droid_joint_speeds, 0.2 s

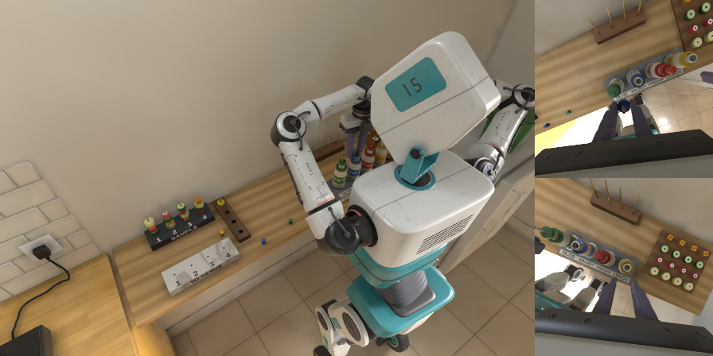R joints 136 64 -108 120 -66 94 -147, 376 -266 170, 13 6 -99, 37 -93 0, 34. L joints 121 4 -90 88 -59 93 -103, 358 -55 179, 0 1 -100, -14 -99 -1, 28. Torso joints 360. Base. Camera -282 566 921, 65 -28 -71, -43 -90 -4

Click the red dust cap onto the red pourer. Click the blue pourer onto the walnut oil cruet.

[-0.01, 0.44, -0.01, 0.13, -0.16, 0.16, -0.24, 0.74, -0.14, -0.55, -0.08, -0.86, -0.13, 0.07, -0.31, 0.99, -0.001, 0.000, 0.000, 0.00]
